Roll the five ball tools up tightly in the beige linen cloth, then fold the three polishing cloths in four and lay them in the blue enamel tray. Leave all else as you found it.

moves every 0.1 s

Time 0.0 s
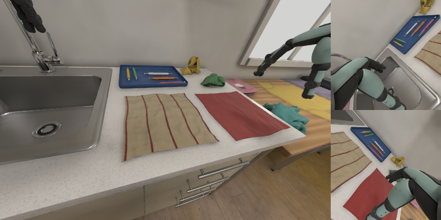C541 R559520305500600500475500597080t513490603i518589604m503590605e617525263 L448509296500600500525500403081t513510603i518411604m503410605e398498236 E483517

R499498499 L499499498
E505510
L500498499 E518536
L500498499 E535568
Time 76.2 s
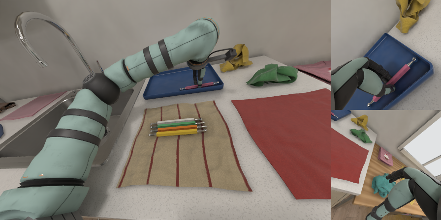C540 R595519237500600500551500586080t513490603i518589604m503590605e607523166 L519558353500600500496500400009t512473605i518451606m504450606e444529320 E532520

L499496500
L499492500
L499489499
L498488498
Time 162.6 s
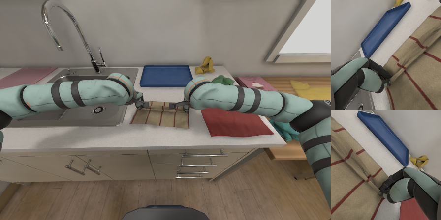C548 R520593335500600500509500600000t513539603i518546605m503543604e590555293 L468593339500600500490500401000t511457600i518452606m501454605e395546291 E500535

R501500502 L499500502
R501500503 L499500502
R501500503 L500500503
R501499502 L500499503
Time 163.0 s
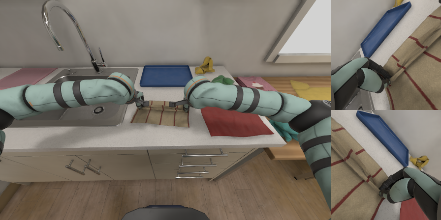C548 R520594336500600500509500600000t513539603i518546605m503543604e590556293 L468594341500600500490500401000t511457600i518452606m501454605e395547291 E500535

R501499502 L499499502
L499500501
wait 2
R501500500
Rt503524486i498482491 Li498521489
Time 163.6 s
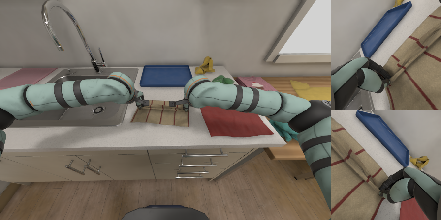C548 R520594337500600500509500600000t513539603i518546605m503543604e590556293 L468594341500600500490500401000t511457600i518452606m501454605e395547292 E500535

R501499499t502517491i498487494m500496497 L500499499t504489495i499516493m503507497
R500499498t500501499i499497499m500502500 Lt502504501i499505497m503501499
R500499498t500491502i500503501m500507502 L500499498t500514504i498498499m501495501
R500499497t501490502i501503501 L500498497t499516504i497499500m501495501
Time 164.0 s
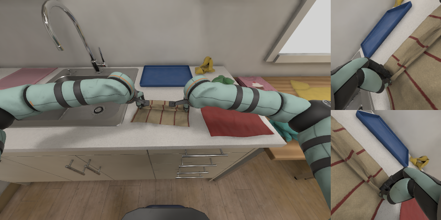C548 R520594337500600500509500600000t512536603i517547605m503547605e590556293 L468594341500600500490500401000t514459601i520450605m503455604e395547291 E500535

R500498496t501488502i501507501m501507501 L500498496t499520504i497497499m500491501
R500498496t500494501i500504500m500503500 L501498496t499510502i499497500m500495501
R500498496t500495500i500505500m500504500 L501498497t500505500i500495500m500495500
R500498497t500499500i500502500m500501500 L500498497
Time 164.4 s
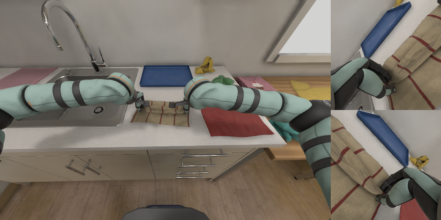C548 R520594335501600500509500600014t513526605i518553605m503553606e590555293 L468593340500600500490500401016t513476605i517447605m503447605e395546291 E500535

R500497498t500498500i500502500m500502500 L500497497
R500495498t500498500i500502500m500502500 L500495498t500501500
R500493498i500501500 L500493498i500499500
R500492498i500501500 L500492498
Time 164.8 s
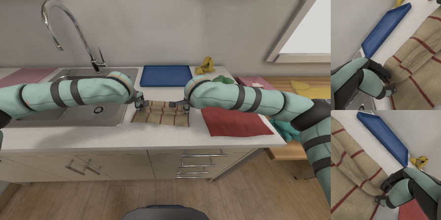C548 R520592335500600500509500600019t513524605i518555605m503555606e590554293 L468592339500600500490500401019t513476604i518445605m503445605e395545291 E500535

R501491498 L500491498
R501490498t500498500i500502500m500502500 L500490498t500502500i500498500m500498500
R500488498 L501488498
R499485497t500498500i500502500m500502500 L501486497t500503500i500497500m500497500
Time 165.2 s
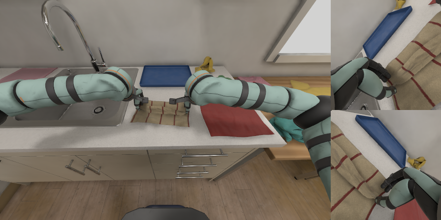C548 R520589335501600500510500600021t513523605i518556605m503556606e590551293 L468589339500600500490500401021t513478604i518444605m503444605e395543291 E500535

R498483497t500497500i500502500m500502500 L501483497
R498483496i500502500m500502500 L502482497t500503500i500497500m500497500
R499486497t500497500i500503500m500503500 L501485497
R499490498 L501490497t500502500m500498500
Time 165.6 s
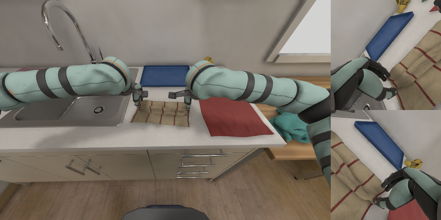C548 R519582334501600500509500600027t513519605i518559606m503559606e590547293 L469582338500600500490500401028t512481604i518440605m503440605e395539290 E500535

R500494498 L501495498i500499500
hold
hold
L501498499t500499500
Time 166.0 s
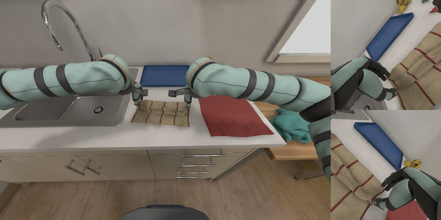C548 R519581333501600500509500600030t513518605i518561606m503561606e590546293 L469581338500600500490500401030t512482604i518439605m503439605e395539290 E500535

R499499498500500502500 L503498499500500499500i500501500m500501500
R498499496501500504500 L506497498500500497500i500502500m500502500
R496498494501500506500 L510497498500501495500t501496500m500501500
R495498493501500507500 L513496497499501494500t500499500m500502500
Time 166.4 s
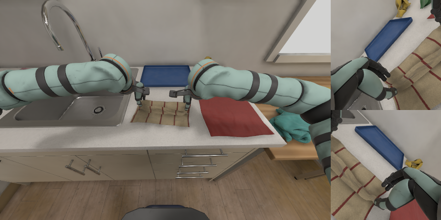C548 R518581332493600501509500600030t513518605i518561606m503561606e591547292 L472580337506600499489500401026t513479604i518441605m503441605e396539291 E500535

R493499492501501509500 L516495497499500492500t500497500i500502500m500501500
R492499490501501511500 L519495497499500491500t500499500m500502500
R491499489501500513500 L519496497499501491500t500497500i500502500m500501500
R490499489501500513500 L518496497500501491500t500499500m500501500
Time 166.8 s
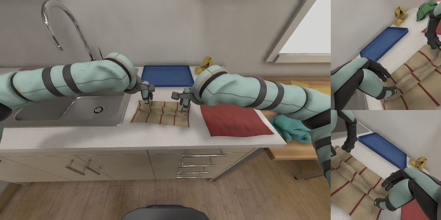C548 R513581328476597503510500599030t513518605i518561606m503561606e594551291 L481579336519598497488499401022t513477604i518443605m503442605e398541293 E500535

R490499489501501512500e504517497 L516497497500500492500t500497500i500502500
R490499489501501511500 L514498497499500494500t500501500i500499500
R490499490501500510500 L511499498500500495500i500500501m500501500
R490499491501500509500 L510501498500500495500t500501500i500500501
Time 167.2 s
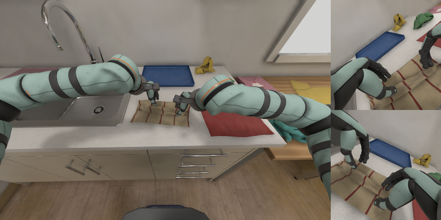C548 R508581324461592505511500599030t513518605i518561606m503561606e595556289 L487578336528596497488500401022t513477604i518443606m503443605e400543294 E500535

R489501491501500508500 L509504498500500496500i500501500
R488503492500500507500 L508506498500500496500
R487505492500500506500 L507506499500500497500
R487507492501500506500 L506505499500500498500m500501500
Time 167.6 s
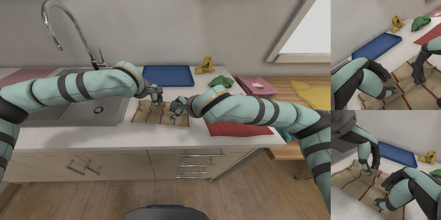C548 R502583321451587505511500599030t513518605i518561606m503561606e594561290 L491581336532595496488500401021t513477604i518444606m503444605e401546295 E500535

R487509492501500506500 L504504498500500498500
R487510492500500505500 L503502498500500498500
R488509493500500504500 L501500499
R490508494501500504500 L500499499
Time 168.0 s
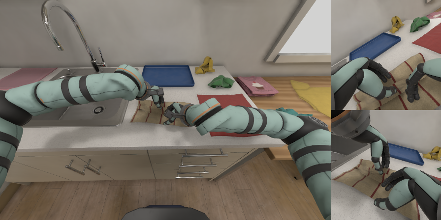C548 R497587319446584506511500599030t513518605i518561606m503561606e591568290 L492583335534594496488500401020t513477604i518444606m503444605e402548295 E500535

R493505495
R495503496500500502500
hold
hold
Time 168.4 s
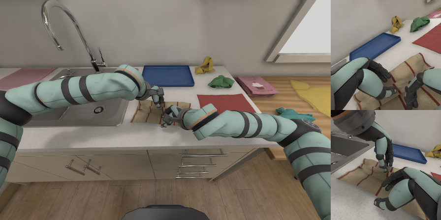C548 R495589318443582506511500599030t513518605i518561606m503561606e590571290 L492583335534594496488500401020t513477604i518444606m504445605e402548295 E500535

hold
R500500499 L500501499t500498500i500502500
R500502499 L500504499t500494499i500505499m500502500
R499503499 L501505499t500499500i500502500m500501500
R499502498 L501504499t500494499i500504499m500502500
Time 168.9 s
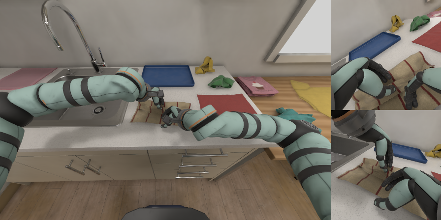C548 R495590318443582506511500599030t513518605i518561606m503561606e589572290 L492585335534594496488500401015t513474604i518448605m504446605e402550295 E500535

R500502498 L500504499t500500501i500500501
R500502498 L500504498t500497500i500502500
R499502499 L501504498t500501500i500500501m500502500
R499502499 L501504499t500497499i500503499
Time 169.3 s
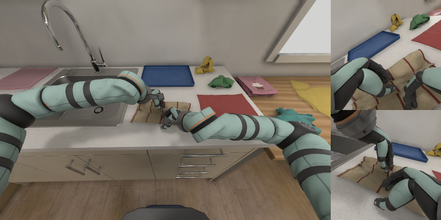C548 R495592317443582506511500599030t513518605i518561606m503561606e589573289 L492587335534594496488500401012t513472604i518449606m504447605e402551295 E500535

R499502498 L501505499t500493498i500506498m500502499
R499502498 L500505499t500498501i500502500m500503501
R500502498 Lt500498500i500503500m500501500
R500502498 L500499499t500502501i500499501
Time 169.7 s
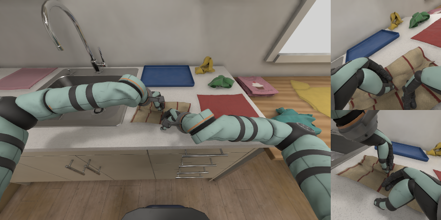C548 R494593317443582507511500599030t513518605i518561606m504561605e589575289 L492589335534594496488500401005t513469604i518452605m504450605e402553295 E500535

Lm500502500
hold
Rm499500500 Lt500499500i500501500
Lt500498499i500503499
Lt500492498i500506498m500502499
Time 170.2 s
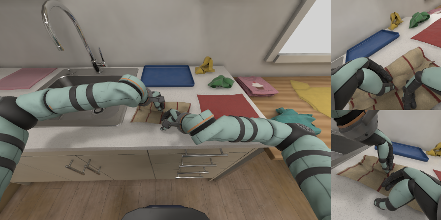C548 R494593317443582507511499599030t513518605i518561606m504561605e589575289 L492590335534594496488500401004t513469604i518453605m504452605e402553295 E500535

Lt500496500i500505500m500505500
hold
Lt500499501i500504500m500505500
Lt500497501i500505499m500505500
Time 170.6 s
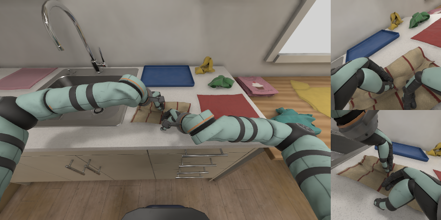C548 R494593317443582507511499599030t513518605i518561606m504561605e589575289 L492589335534594496488500401000t513466604i518457606m504457605e402553295 E500535

Rm499499501 Lt500495500i500505498m500505500
Lt500493500m500504500
Lt501488496i499507497m500503498
Lt503477489i497514493m501506495
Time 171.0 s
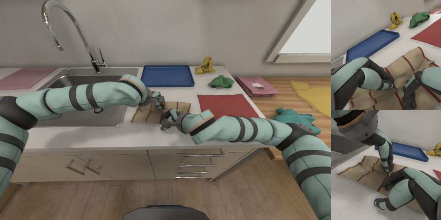C548 R494593317443582507511499599030t513518605i518561606m504561605e589575289 L492589335534594496488500401000t512465605i519459605m503460606e402553295 E500535

Lt505468481i496521489m501510493
Lt505469482
Lt505473484i496520489
Lt505473484i496519489
hold
Rm498500500
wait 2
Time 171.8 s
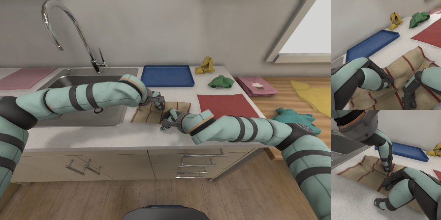C548 R494593317443582507511499599030t513518605i518561606m503561605e589575289 L492589335534594496488500401000t511459603i518462604m504460605e402553295 E500535

R500501499
hold
hold
Rm500499501
hold
hold
hold
hold
Rm499500501
hold
hold
hold
Rm499501500
hold
hold
hold
Rm500501501
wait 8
Rm499501501
hold
hold
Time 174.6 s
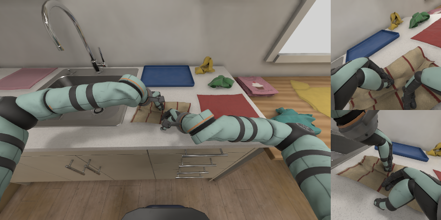C548 R494593317443582507511499599030t513518605i518561606m504561605e589575289 L492589335534594496488500401000t511459603i518462604m504460605e402553295 E500535

Lt505477487i497515491m501508495
L500498499t503490495i499505497m500501498
Lt502506500i500494501m500494500
Lt502511502i500490502m501492501
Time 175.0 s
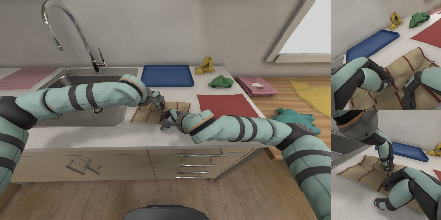C548 R494593317443582507511499599030t513518605i518561606m503561605e589575289 L492589335534594496488500401000t511460602i519458605m503457604e402553295 E500535

Li500493501
hold
Li499498499
Lt500501500i499500500
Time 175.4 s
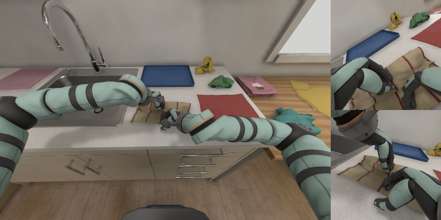C548 R494593317443582507511499599030t513518605i518561606m503561605e589575289 L492589335534594496488500401004t513469605i518452605m503452605e402553295 E500535

Lt500503500i499497500m500497500
L500498498
hold
Lt500501500i500499500m501500500
Lt500503500i500497500m500497500
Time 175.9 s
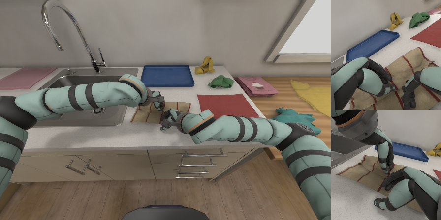C548 R494593317443582507511499599030t513518605i518561606m503561605e589575289 L492589335534594496488500401009t513472605i517450605m503450605e402552295 E500535

L500498499m500497500
hold
Lt501500500i501500500m501500500
Lt500503500i500497500m500497500
L500498499
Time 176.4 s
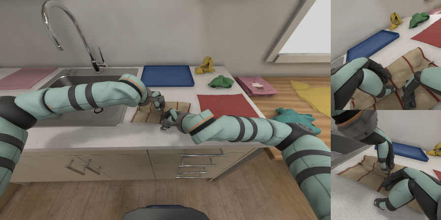C548 R494593317443582507511499599030t513518605i518561606m503561605e589575289 L492589335534594496488500401017t513475605i518446605m504446605e402552295 E500535

hold
Lt500501500i500500501m500501500
Lt500503500i500497500m500497500
L501498498m500497500
hold
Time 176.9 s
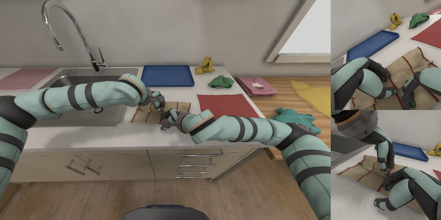C548 R494593317443582507511499599030t513518605i518561606m503561605e589575289 L492589335534594496488500401023t512478605i518443605m503443605e402552295 E500535

Lt501500500i500501500m500501500
Lt500503500i500497500m500497500
L500498499t500503500m500497500
hold
Li500499500
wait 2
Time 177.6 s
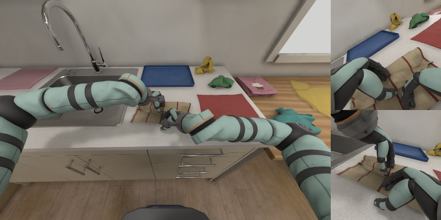C548 R494593317443582507511499599030t513518605i518561606m503561605e589575289 L492588335534594496488500401030t512482605i518439605m503439605e402552295 E500535

hold
Rm499502501 L500498500t500502500i500498500m500498500
L500497500
L500497500t500503500i500497500m500497500
L500497501
